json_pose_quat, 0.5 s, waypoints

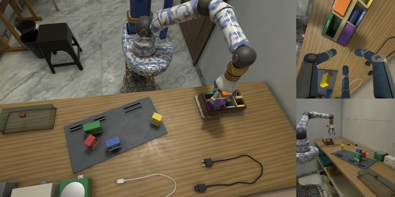R 515 303 971, 9 5 -99, 100 0 9, 54, tips 0 -35 147, 30 18 146, -30 17 146. Base. Camera 842 -129 1610, -49 12 -87, 14 99 6
{"arm": {"position": [0.515, 0.303, 0.971], "rotation": [0.014, 0.704, 0.708, 0.049], "gripper": 0.054, "thumb": [0.000, -0.035, 0.147], "index": [0.030, 0.018, 0.146], "middle": [-0.030, 0.017, 0.146]}, "base": [0.000, 0.000, 0.000]}

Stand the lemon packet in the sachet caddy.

{"arm": {"position": [0.519, 0.268, 0.986], "rotation": [0.034, 0.705, 0.703, 0.084], "gripper": 0.055, "thumb": [0.000, -0.036, 0.146], "index": [0.030, 0.018, 0.147], "middle": [-0.031, 0.018, 0.146]}}
